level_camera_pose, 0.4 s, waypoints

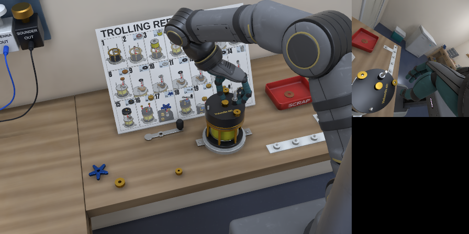R 96 641 704, 0 100 0, 96 0 -27, 27, tips 12 20 104, 20 59 106, 5 59 105. Base. Camera 1658, -4 70 71, 100 6 0
R524660426500600500596500473027t500500500i500500500m500500500 B500500500

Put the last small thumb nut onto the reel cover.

R511660419500600500592500539026
